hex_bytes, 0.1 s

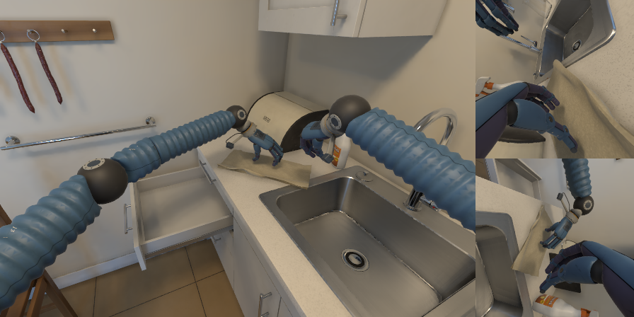R 261 369 642, 39 85 36, -67 0 74, 18, tips 15 25 144, 23 58 142, 6 59 142, -11 59 138. L 113 509 835, 16 93 32, -93 3 37, 73, tips 15 2 142, 23 -85 142, 6 -86 142, -11 -87 138. Camera 1457, 0 51 86, 100 0 0

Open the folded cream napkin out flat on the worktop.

8007FA7FE800800800D7C8008008008008008008008008008008008007FE7EF8118008008005ED800800800800800800800800800800800800
